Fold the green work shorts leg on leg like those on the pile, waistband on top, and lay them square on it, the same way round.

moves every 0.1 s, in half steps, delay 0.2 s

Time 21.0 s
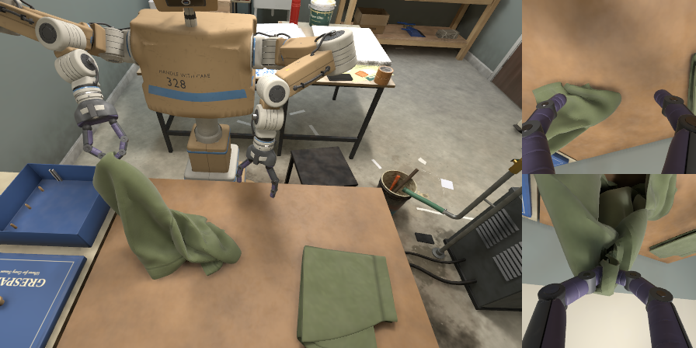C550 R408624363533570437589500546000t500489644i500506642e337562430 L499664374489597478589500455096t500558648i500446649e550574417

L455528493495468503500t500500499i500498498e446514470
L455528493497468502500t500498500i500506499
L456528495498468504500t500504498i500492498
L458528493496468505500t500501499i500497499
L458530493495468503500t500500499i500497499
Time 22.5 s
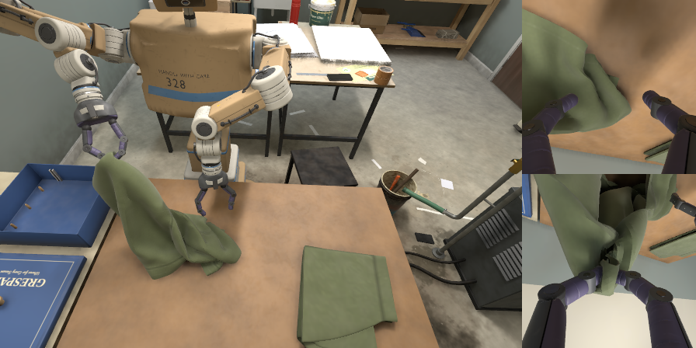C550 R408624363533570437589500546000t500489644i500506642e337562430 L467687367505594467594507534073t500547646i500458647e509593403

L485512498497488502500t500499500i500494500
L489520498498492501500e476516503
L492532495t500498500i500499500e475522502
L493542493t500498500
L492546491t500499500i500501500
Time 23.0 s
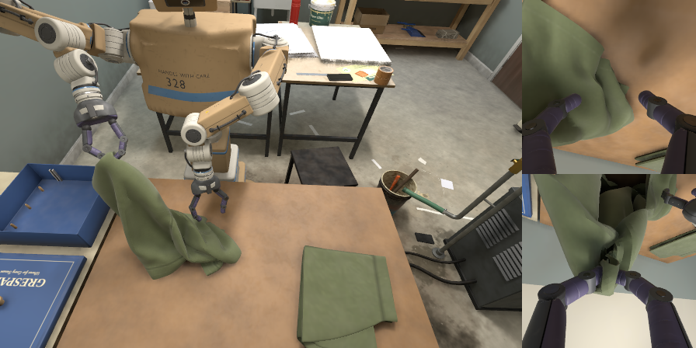C550 R408624363533570437589500546000t500489644i500506642e337562430 L462692365508594467589508545067t500543646i500459646e501598403

L492544491t500496500i500507500
L494536494t500499500i500501500
L496518498i500499500
hold
L504498502
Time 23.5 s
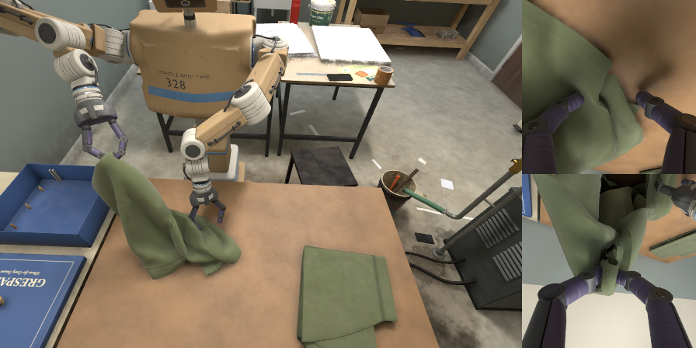C550 R408624363533570437589500546000t500489644i500506642e337563430 L460703363508594467589508545061t500540646i500463647e495606404

Lt500494500i500506500
Lt500488500i500512500
Lt500488500i500512500
Lt500499500i500502500
Lt500492498i500512497
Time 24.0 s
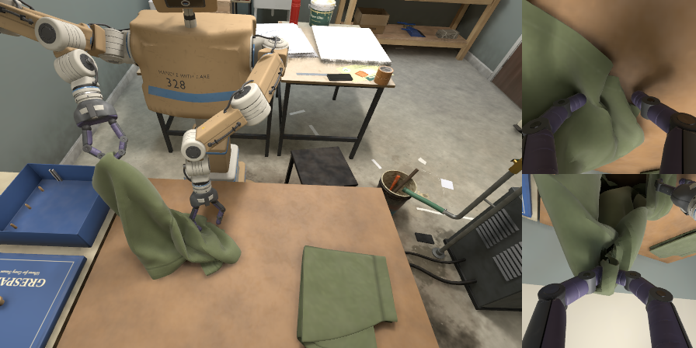C550 R408624363533570437589500546000t500489644i500506642e337563430 L460704362508594467589509545044t500530646i500470647e495607404

Lt500496500i500505500
Lt500490498i500513497
Lt500500501i500500501
Lt500495499i500508499
Lt500491497i500513496
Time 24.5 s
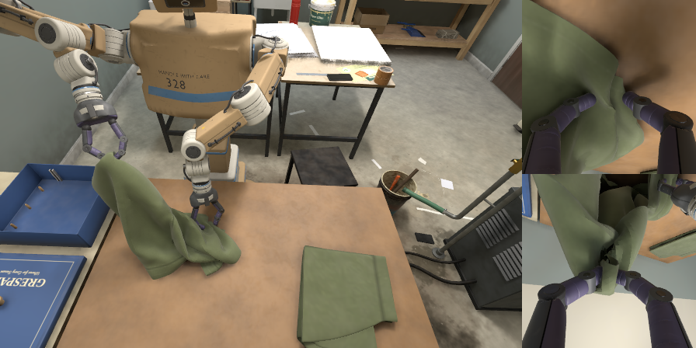C550 R408624363533570437589500546000t500489644i500506642e337563430 L460704362508594467589509545026t500522645i500479645e495607404

Lt500488496i500517494
Lt500481493i500525488
Lt500480491i500527485
Lt500482492i500524487
hold
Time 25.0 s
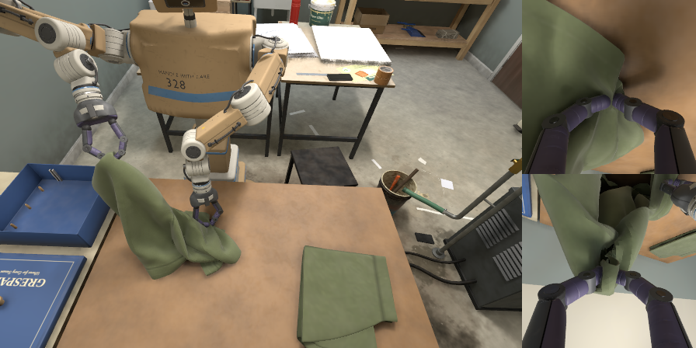C550 R408624363533570437589500546000t500489644i500506642e337563430 L460704362508594467589509545000t500510642i500494640e495607404

Lt500481491i500525486
Li500526485
Lt500480489
Li500527484
Lt500479489
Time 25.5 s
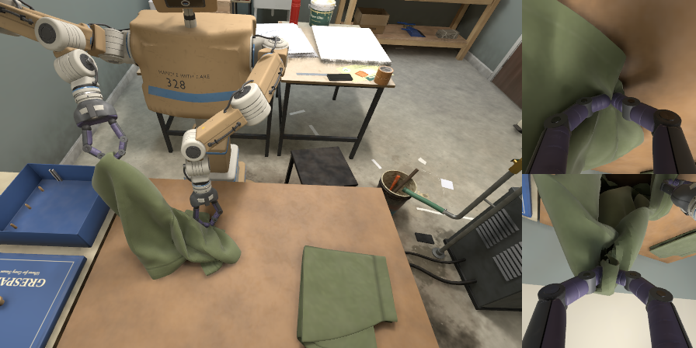C550 R408624363533570437589500546000t500489644i500506642e337563430 L460703362508594467589509545000t500510643i500494642e495607404

hold
L504498502
L507500503i500528483
hold
Lt500479488
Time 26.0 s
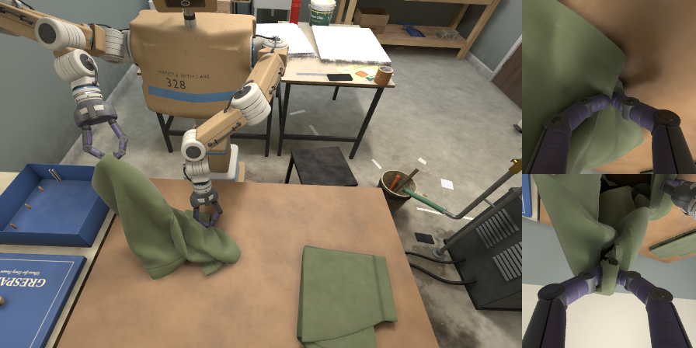C550 R408624363533570437589500546000t500489644i500506642e337563430 L460704362508594467589509545000t500510643i500494642e495607404

hold
hold
L507480503497506499500
L512462504496510498500
L516446506493514497500
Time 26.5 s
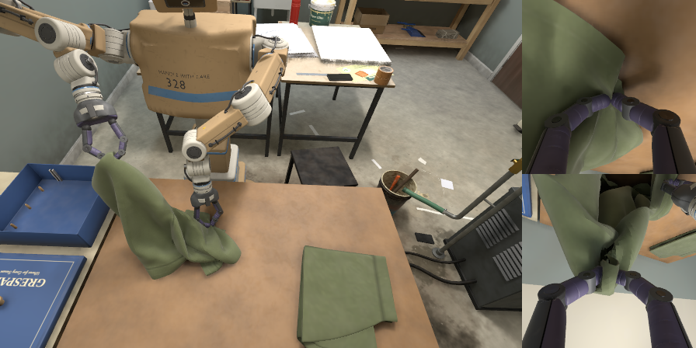C550 R408624363533570437589500546000t500489644i500506642e337563430 L460704363508594466589509544000t500510643i500494642e496607404

L519438507492516495500
L521430508492518495500
L521426508492518495500
L520428506491518496500
L520432506492518495500
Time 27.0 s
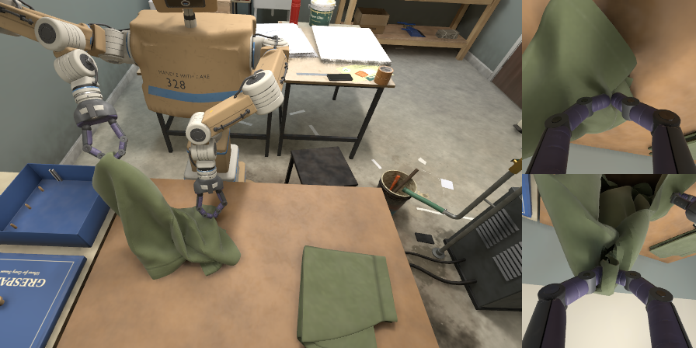C550 R408624363533570437589500546000t500489644i500506642e337563430 L464688364505591459595508530000t500510643i500494642e503596403

L519442507494516494500
L513456506495512496500
L507474503
L504488502
L502496503500500500500
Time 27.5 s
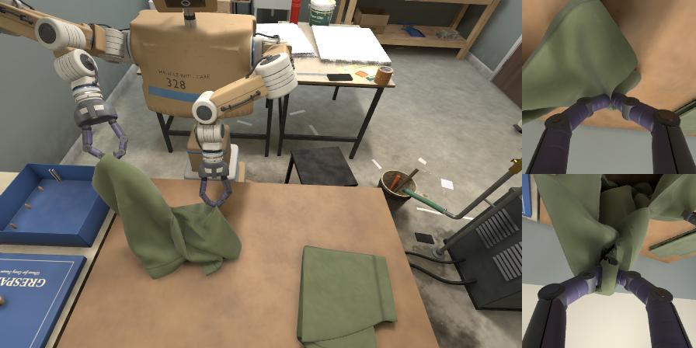C550 R408624363533570437589500546000t500489644i500506642e336563430 L468674364502588453598506517000t500510643i500494642e512584404

hold
L501498502
hold
R502492503 L504490502
R501484502500502500500 L508474502497502499500
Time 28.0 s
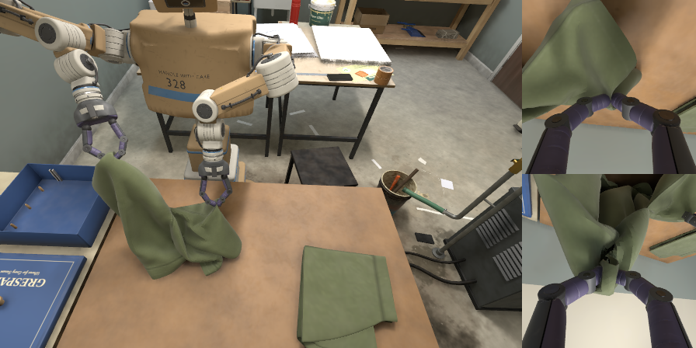C550 R408624363533570437589500546000t500489644i500506642e337563430 L468674364502588453598506517000t500510643i500494642e512584404

R501478502500504500500 L513460501494504499500
R502472503497504499500 L514450500494504499500
R502470503497504499500 L517442501494504499500e522462512
R502466503497506499500 L519434500493506500500e524456516
R501462502497506499500 L521426499492506498500
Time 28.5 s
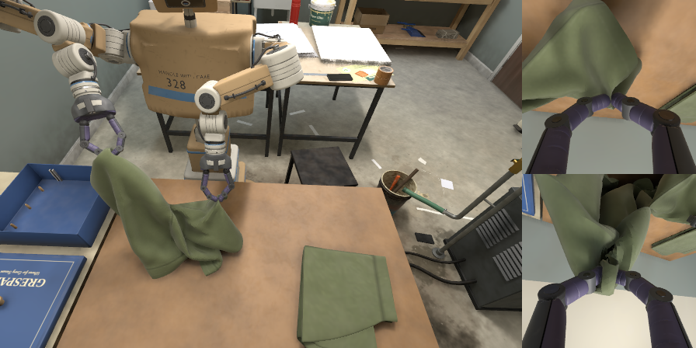C550 R408620363532570436590500544000t500489644i500506642e337561431 L471665364502587450599506514000t500510643i500494642e515579405

R501460502498508501500 L522422500492506498500
R501456502498508501500 L523418499492506498500e529448531
R502454503497508499500 L524414497490506499500e527438539
R502452503497508499500 L525410498489506498500e531442542
R499452503497508499500 L525408498489508498500e535454540
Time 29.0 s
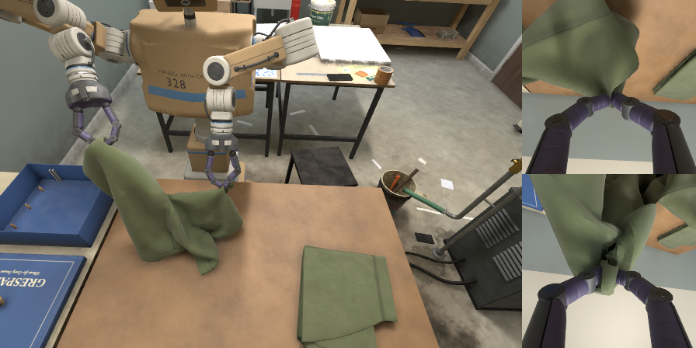C550 R407609363527569433593500538000t500489644i500505642e340555435 L477643363499582443600506507000t500510643i500494642e524563414

R501452502497508499500t500524487 L525408498491508496500
R500452500497508499500 L525406498492508498500
R501452502497508499500 L525406498490506499500
R499450503497508499500 L528404499489506498500e529460553
R499452503497508499500 L525406498489508498500e523460554
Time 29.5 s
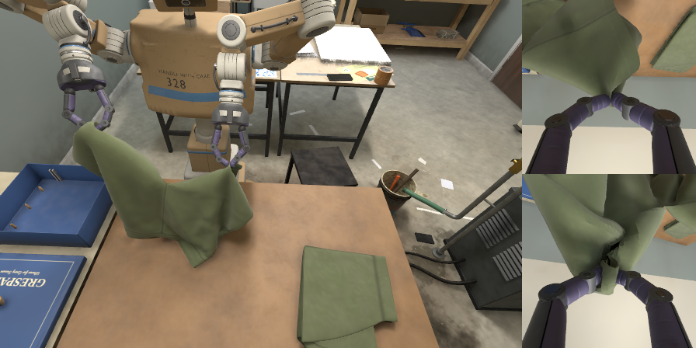C550 R407597363523567430595500531000t500489645i500506642e344550438 L483619362496577436600505500000t500510643i500494642e534552425

R499452503497508499500 L525408498489508498500e524472546
R501456502497508499500 L525414498489506498500e522484535
R500458500497508499500 L522418498489506498500e519486530
R499458503497508499500 L521418499490506499500e517488530
R499458503496506500500 L519424500492506498500e513490527
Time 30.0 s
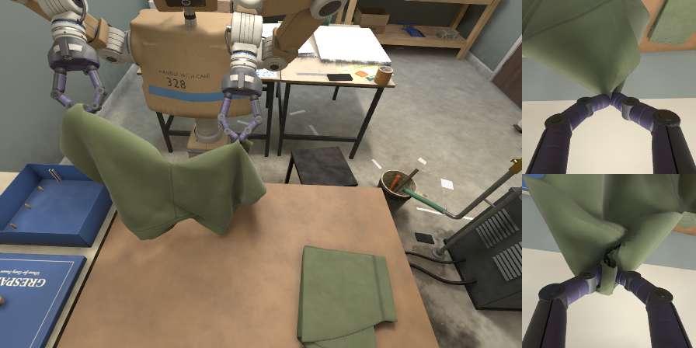C550 R407587362519566427597500525000t500489645i500506642e347546441 L489598361494571430600502493000t500510643i500494642e539546435

R499464503496506500500 L519430500492504498500e509492522
R499468503497506499500 L516438499492504498500e506492517
R499472503 L514446500493504500500
R498474501499504498500 L512452500494504499500
R499482503 L508464502
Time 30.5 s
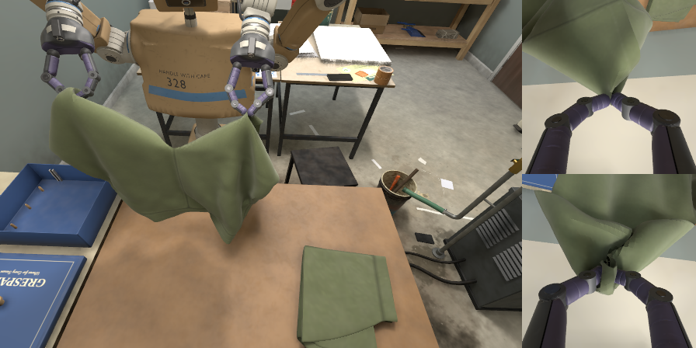C550 R407577362515564425598500520000t500490645i500506642e352542444 L494579360491565425599501488000t500510643i500494643e543543444

R498490504498502501500 L502482503497500499500
L499494503
hold
R499498503
hold
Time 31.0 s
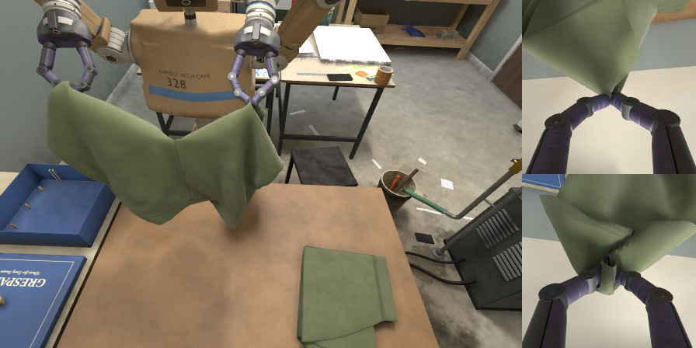C550 R407575362514564424598500518000t500490645i500506642e353541444 L495575360490564424599500487000t500510643i500494643e543542445

hold
R500498504 L498496504
hold
hold
hold
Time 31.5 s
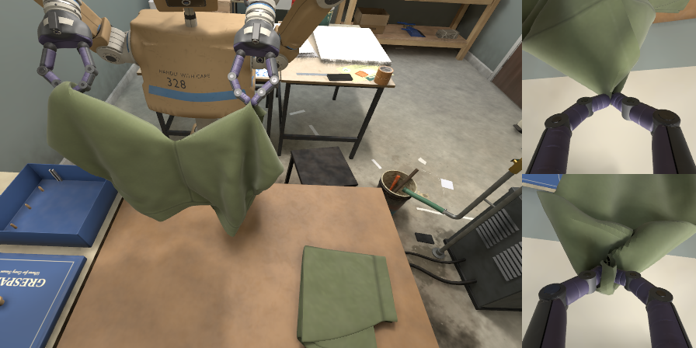C550 R407575362514564424598500518000t500490645i500506642e354541444 L495575360490564424599500487000t500510643i500494643e543542445

hold
hold
hold
hold
hold
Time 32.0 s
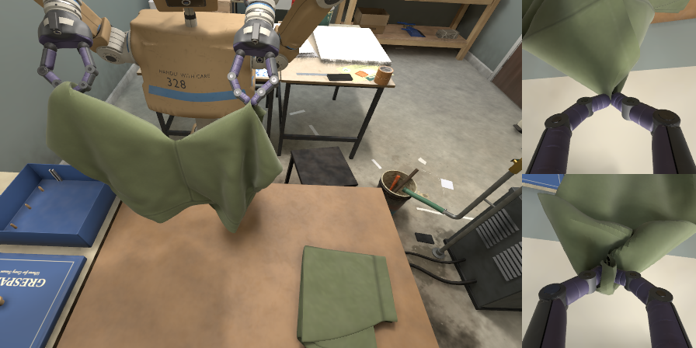C550 R407575362514564424598500518000t500490645i500506642e354541444 L495575360490564424599500487000t500510643i500494643e543542445

hold
hold
hold
hold
hold
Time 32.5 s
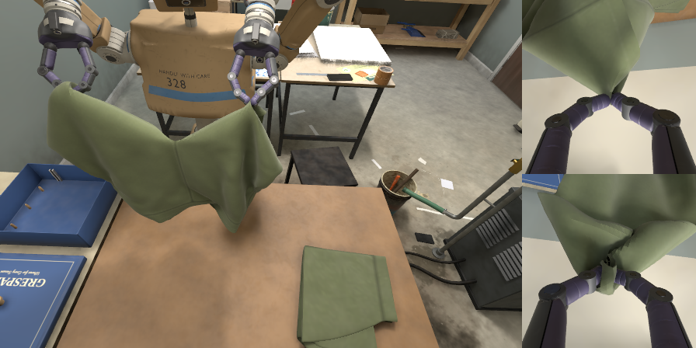C550 R407575362514564424598500518000t500490645i500506642e354541444 L495575360490564424599500487000t500510643i500494643e543542445

hold
hold
hold
hold
hold
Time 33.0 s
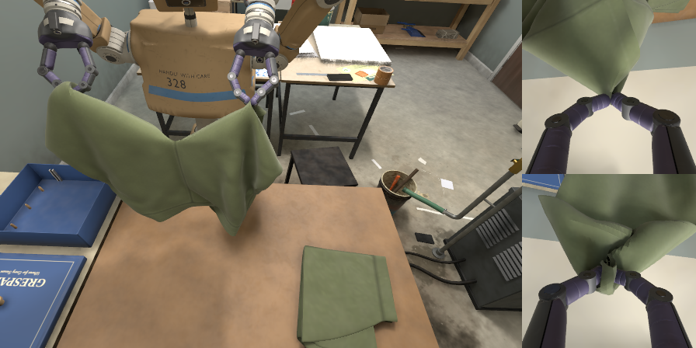C550 R407575362514564424598500518000t500490645i500506642e354541444 L495575360490564424599500487000t500510643i500494643e543542445

hold
hold
hold
hold
hold
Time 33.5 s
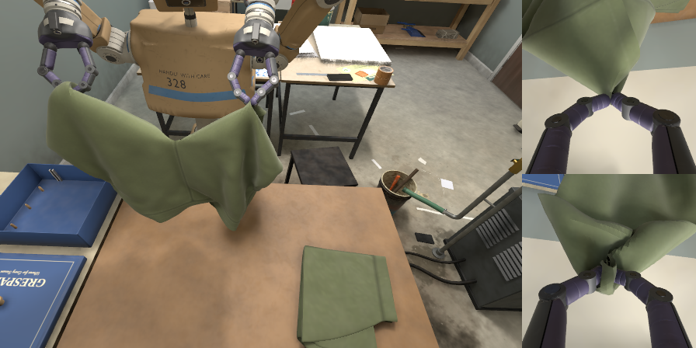C550 R407575362514564424598500518000t500490645i500506642e354541444 L495575360490564424599500487000t500510643i500494643e543542445

hold
hold
hold
hold
R500502531510500501500e505492511 L495502534509500499500
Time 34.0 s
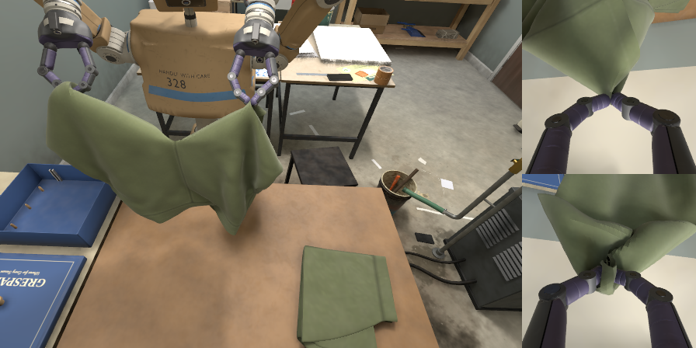C550 R407575362514564424598500518000t500490645i500506642e354541444 L495575360490564424599500487000t500510643i500494643e543542445

R501506558518500503500 L492506562519500497500
R502508570522500505500 L492508574521500496500
R501510568522500505500e509486522 L493512571521500496500e488486519
R501514561521500503500e508486528 L493514564521500496500e486484526
R499516558521500503500e507490522 L493516559521500496500e486486526
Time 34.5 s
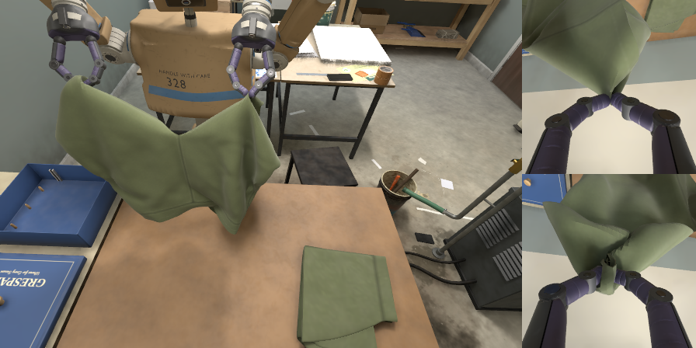C550 R407577373512573433598500518000t500490645i500506642e354539448 L493577371491573432599500487000t500510643i500494642e542540448

R499518555521500503500e506494513 L493518556519500497500e489490516
R500518552518500503500 L493518552519500497500e494494509
R499520548517500504500 L494518546518500498500e495496503
R500520545515500502500e501496509 L495520544515500498500e497498502
R500520540514500503500e501494516 L493520542515500498500e498500501
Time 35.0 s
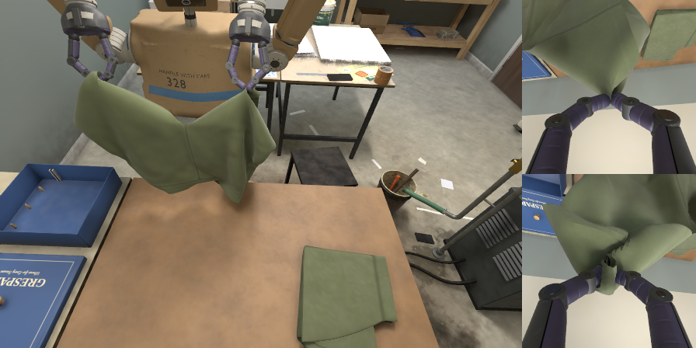C550 R407583389510584447598500518000t500490645i500506642e355536454 L492583387493584447599500487000t500510643i500494642e540537454

R499522539513500501500e499496510 L492522540513500499500e498498504
R500524538513500501500e496502500 L493524538513500499500e499500503
R500528533513500501500e494504494 L495528534513502499500e502502496
R499530524510500501500 L494530525509502499500e505506490
R497534518506500501500 L495536518506500498500e506508484
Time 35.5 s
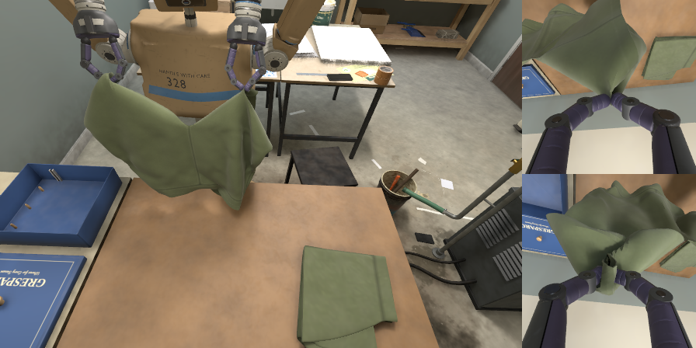C550 R407590398508589456598500518000t500490645i500506642e354536456 L490589396495589456599500487000t500510643i500494642e540537455

R495542508503500501500 L494542506e505510478
R493548497 L492548495e506512472
R493554485 L491554486
R493560478 L494558480
R497560469497500499500 L498558471498500501500
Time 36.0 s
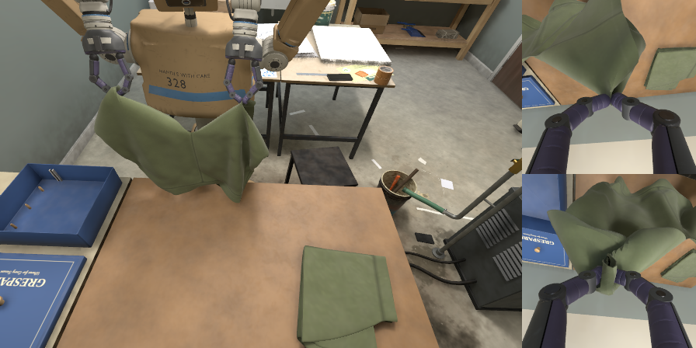C550 R406603399508591460598500518000t500490645i500506642e350539450 L488603397495591459599499487000t500510643i500494642e541540448

R497558462496500500500 L499560461497500502500
R498558449492500498500 L498560449492500503500
R498560437489500498500 L499558439489502502500
R496560434487500499500 L498560433487500501500e491530452
R498560433486500497500 L497560431485500502500e488532451
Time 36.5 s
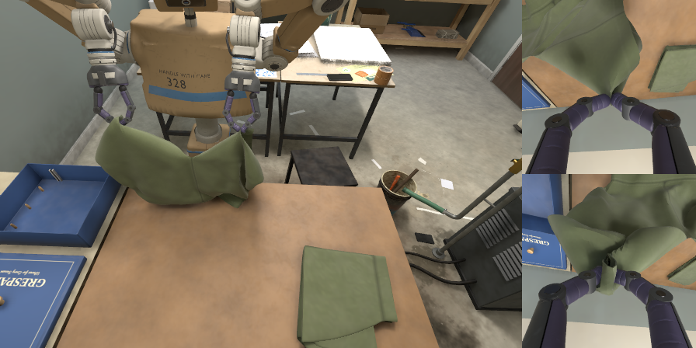C550 R405620386508589456598500518000t500489645i500506642e350547438 L488619384494590456599500487000t500510643i500494642e541546436

R497560436486500497500 L499560434485500502500e490538450
R496560438485500498500 L501560438485500502500e492542450
R496562438485500498500 L499562439485500502500e491546452
R498562437483500496500 L498562437482500502500e489550453
R497562436483500496500 L498562437482500502500e490554454
